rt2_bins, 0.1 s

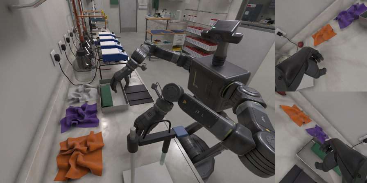R 592 -91 104, 10 2 -99, 97 20 11, 46, tips 15 16 124, 21 77 126, 4 78 125, -12 78 122, -28 80 109. L 545 221 74, 1 0 -100, -98 -18 -1, 29, tips 15 -26 124, 21 -69 125, 4 -70 125, -13 -70 122, -28 -72 109. Base. Camera 675 561 547, -23 -79 -57, -96 26 2

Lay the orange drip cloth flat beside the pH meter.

0 124 130 127 127 130 130 135 128 128 128 128 128 128 128 128 128 128 128 128 128 127 128 143 125 127 128 128 130 187 128 128 128 128 128 128 128 128 128 128 128 128 128 129 128 128 128 128
